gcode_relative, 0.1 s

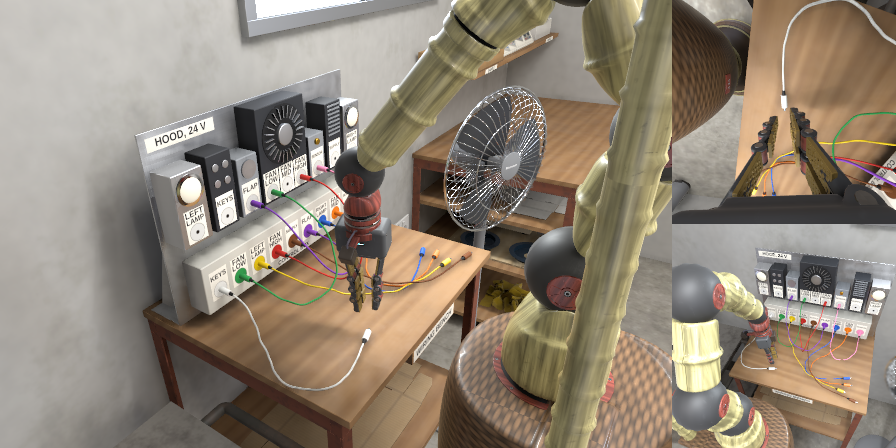R 371 21 93, 3 -11 -99, 96 29 0, 19. Camera -63 692 679, 53 -71 -47, -81 -58 -4

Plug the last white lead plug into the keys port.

G91 G1 X-1.6 Y4.1 Z-12.0
